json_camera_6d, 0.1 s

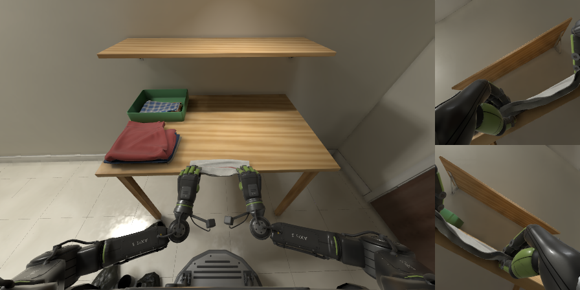R 95 111 619, -16 -31 94, 0 -95 -31, 0, tips 16 36 125, 22 51 126, 5 50 127, -12 48 122, -28 49 109. L -79 117 615, 16 -31 94, 0 95 32, 9, tips 15 -35 125, 21 -61 125, 4 -58 126, -12 -60 121, -28 -59 109. Base. Head 0 46. Camera 534, 0 -70 -72
{"right": {"position": [0.095, 0.111, 0.619], "rotation": [-0.987, 0.045, -0.153, 0.005, -0.951, -0.310], "gripper": 0.000, "thumb": [0.016, 0.036, 0.125], "index": [0.022, 0.051, 0.126], "middle": [0.005, 0.050, 0.127], "ring": [-0.012, 0.048, 0.122], "little": [-0.028, 0.049, 0.109]}, "left": {"position": [-0.079, 0.117, 0.615], "rotation": [0.986, 0.047, -0.157, 0.005, 0.948, 0.317], "gripper": 0.009, "thumb": [0.015, -0.035, 0.125], "index": [0.021, -0.061, 0.125], "middle": [0.004, -0.058, 0.126], "ring": [-0.012, -0.060, 0.121], "little": [-0.028, -0.059, 0.109]}, "base": [0.000, 0.000, 0.000], "head": [-0.001, 0.800]}

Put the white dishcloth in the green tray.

{"right": {"position": [0.095, 0.111, 0.620], "rotation": [-0.987, 0.044, -0.154, 0.006, -0.951, -0.309], "gripper": 0.001, "thumb": [0.018, 0.069, 0.111], "index": [0.020, 0.033, 0.118], "middle": [0.005, 0.039, 0.121], "ring": [-0.012, 0.047, 0.121], "little": [-0.028, 0.049, 0.109]}, "left": {"position": [-0.079, 0.118, 0.615], "rotation": [0.986, 0.046, -0.158, 0.005, 0.951, 0.310], "gripper": 0.001, "thumb": [0.015, -0.040, 0.125], "index": [0.021, -0.057, 0.126], "middle": [0.004, -0.053, 0.126], "ring": [-0.012, -0.056, 0.121], "little": [-0.027, -0.053, 0.109]}, "base": [0.000, 0.000, 0.000], "head": [-0.001, 0.801]}
